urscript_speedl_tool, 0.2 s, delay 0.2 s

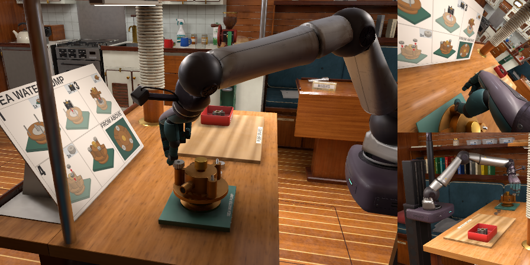R -61 316 676, -3 100 1, -39 -2 92, 15, tips 22 29 122, 13 74 128, 7 44 74, -10 40 66, -21 40 59. Base. Camera 432, 0 36 93, 100 -1 0

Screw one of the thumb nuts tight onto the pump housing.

speedl(in_tool([-0.014, -0.048, 0.001, 0.05, -0.02, -0.92]), a=5)
rq_move(153)
set_thumb([0.000, 0.000, 0.000])
set_index([0.000, 0.000, 0.000])
set_middle([0.000, 0.000, 0.000])
set_ring([0.000, 0.000, 0.000])
set_little([0.000, 0.000, 0.000])
set_base([0.000, 0.000, 0.00])
